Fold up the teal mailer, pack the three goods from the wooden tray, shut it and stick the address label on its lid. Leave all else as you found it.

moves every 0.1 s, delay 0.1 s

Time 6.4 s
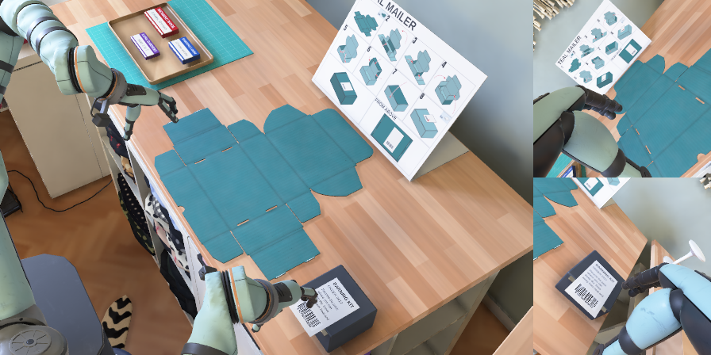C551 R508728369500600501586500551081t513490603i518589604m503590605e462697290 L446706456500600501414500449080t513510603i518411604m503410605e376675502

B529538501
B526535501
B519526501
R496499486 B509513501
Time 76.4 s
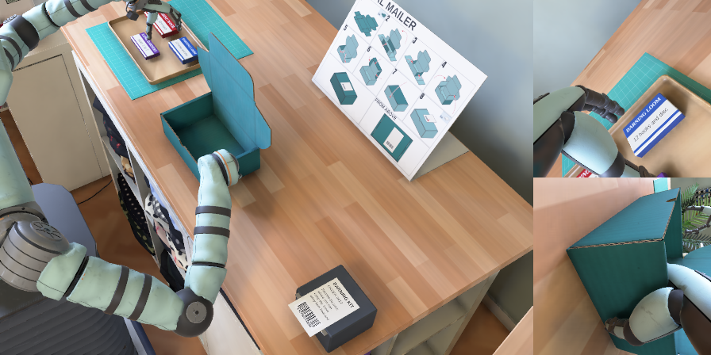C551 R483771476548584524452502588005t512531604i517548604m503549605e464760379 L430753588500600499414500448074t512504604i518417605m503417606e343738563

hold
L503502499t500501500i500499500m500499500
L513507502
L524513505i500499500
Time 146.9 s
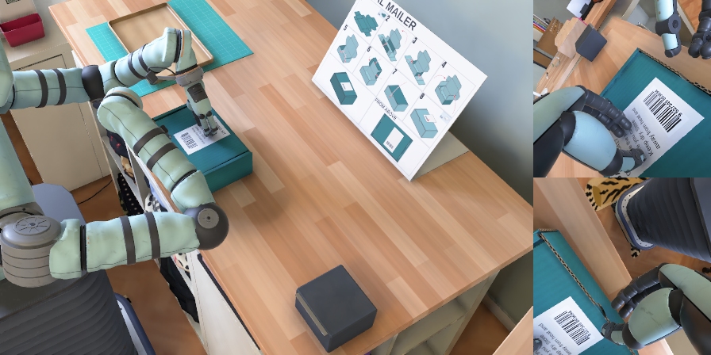C551 R442749480554553565454584471017t512525604i517555605m503554605e471732410 L462754497505600503444500583025t513479604i517442605m503442605e392754532

R521487469503500494500t500494500i500506500m500506500e509491463 L477504484500501501500
R524487468503500495500t500498500i500501500m500502500e506493460 L480504484
R526489469t500493500i500507500m500507500e503496457 L491504484
R527491470501501498500t500489500i500511500m500511500e500498457 L504504485
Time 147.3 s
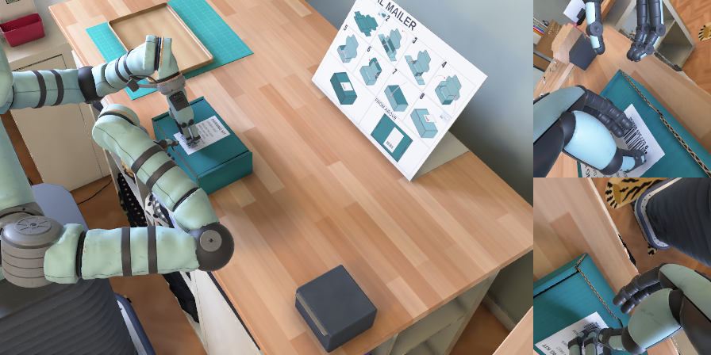C551 R450743467559542569463590477030t512518604i517561606m503561605e475730395 L453755491505600503445500583025t512480605i518442606m503442605e388757534

R528493470t500486500i500514500m500513500e498500458 L514503495
R529494471e496501459 L520503507t501498499i500497500
R530494472e493501462 L522503514t499497499
R530494472e491501464 L522503516
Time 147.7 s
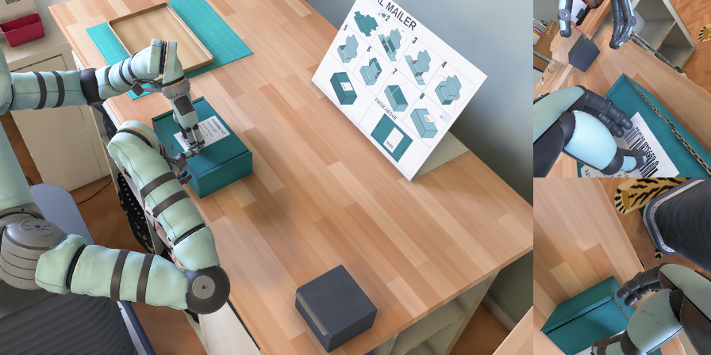C551 R464738453560541569464591478058t512504605i518575606m503574605e472734371 L459755489504600503445500584026t514480605i518442605m503442605e392754531

R529495472e490501467 L522502516i500498500
R526495474e490500472 L522502516t499500500
R515497484e495497485 L521502516
R504500495 L518503514t499501500i499500500
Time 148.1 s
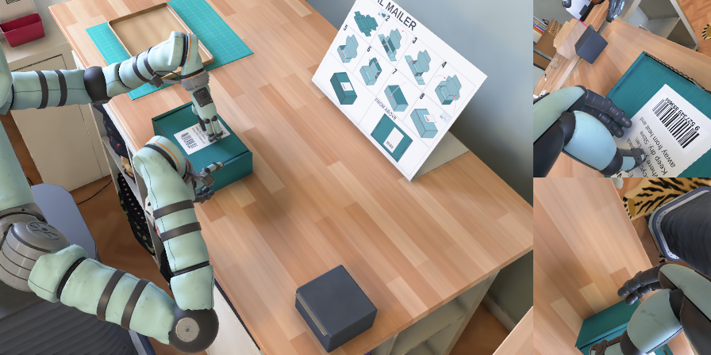C551 R476736442560541569464591478060t512503604i518576606m503575605e468736360 L468754495504600502445500584025t513479604i518440605m503442605e396751528

L510503509i499501500
L503503505
hold
Li500501500
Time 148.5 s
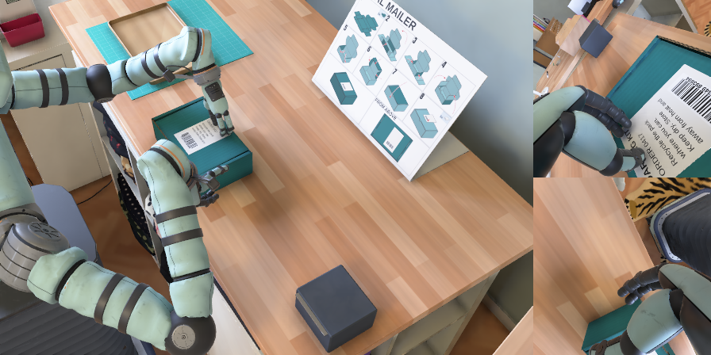C551 R477735440560541569464591478060t512503604i518576606m503575605e468736359 L473754498504600502445500584025t513479604i518440605m503442605e398748527

Lt499502501
Li500501500
R500502501
R500502502 Li500501500
Lt498502500
hold
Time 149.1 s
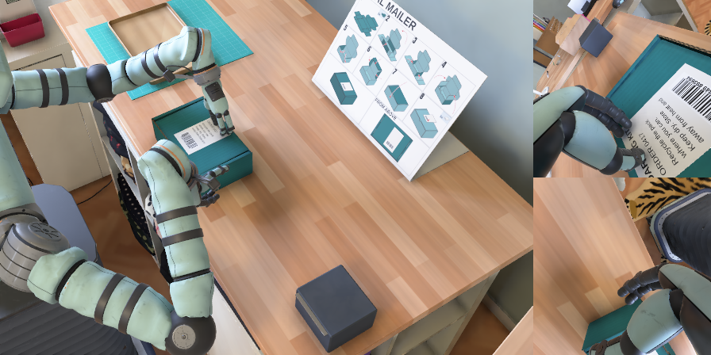C551 R477736441560541569464591478060t512503604i518576606m503575605e468737359 L473754498504600503445500584025t513479605i518441605m503442605e398748527

Li499501500
hold
L499500502
L499493502t498502501
L493479506t500507500i500494500m500494500
L483465514t501511500i501488500m500488500
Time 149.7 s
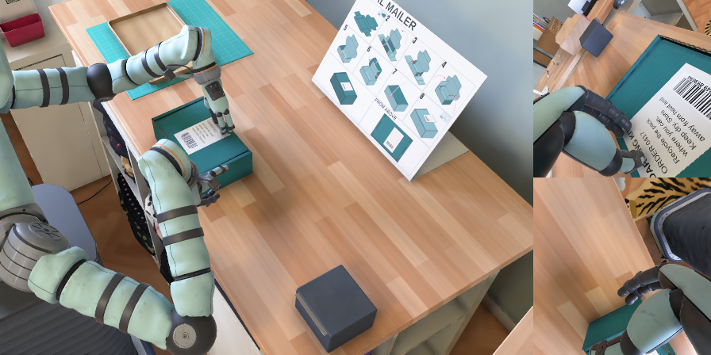C551 R477736441560541569464591478060t512503604i518576606m503575605e468737359 L474753499504600503445500584026t511481605i517442605m503442605e399747527

L471465522501500498500t501503500i501496500m500496500
L461474528503500495500t501505500i501494500m500495500e478491530
L456484532504500493500t501508500i500491500m500492500e470499531
L454491533505500493500t500509500m500491500e465501532
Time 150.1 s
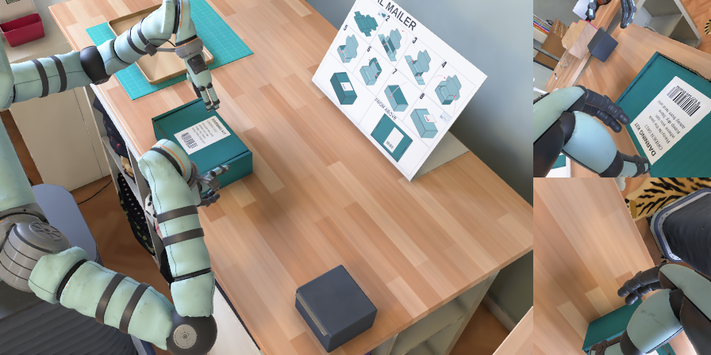C551 R477736441560541569464591478060t512503604i518576606m503575605e468736359 L463739508509599505445500583041t512488605i518434605m503434605e392742538

L452494532505500493500e462502530
L452495531505501493500e460501528
L453494531505501493500m500499500e458499525
L453494532505500493500e457498521
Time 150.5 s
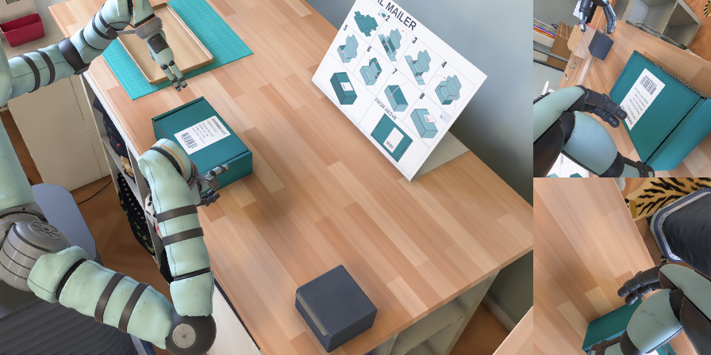C551 R477736441560541569464591478060t512503604i518576606m503575605e468737359 L443735522521597513445501583059t512497605i518425605m503425605e374746551

L463496524504500495500e467497515
L482499511e486494507
hold
L500502499501500501500
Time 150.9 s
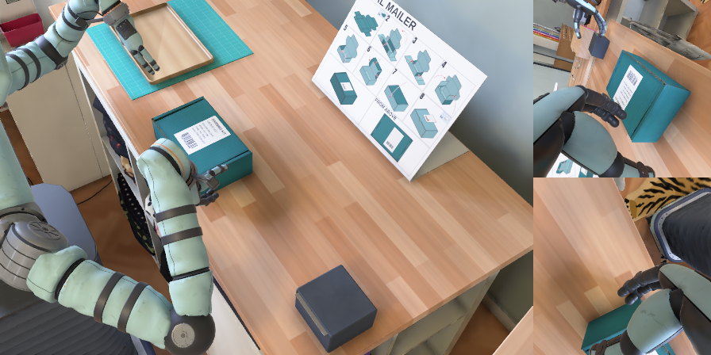C551 R477736441560541569464591478060t512503604i518576606m503575605e468737359 L428732532529594518445501583059t512497605i518425605m503425605e360748557

hold
hold
hold
hold
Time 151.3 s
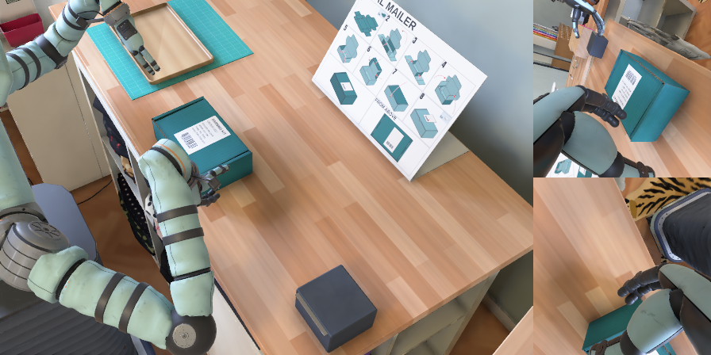C551 R477736441560541569464591478060t512503604i518576606m503575605e468737359 L428733532529594519445500583059t512497605i518425605m503425605e360747557

hold
hold
hold
hold
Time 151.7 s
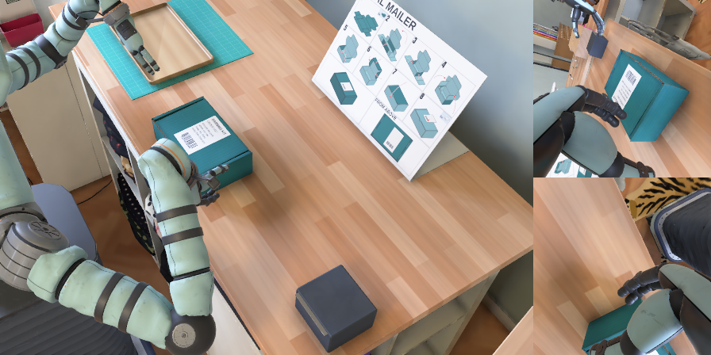C551 R477736441560541569464591478060t512503604i518576606m503575605e468737359 L428733532528594519445500583059t512497605i518425605m503425605e360747557

hold
hold
hold
hold
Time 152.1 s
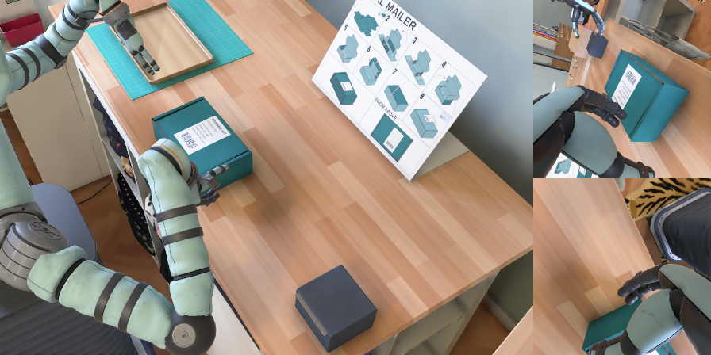C551 R477736441560541569464591478060t512503604i518576606m503575605e468737359 L428733532528594519445500583059t512497605i518425605m503425605e360747557

done
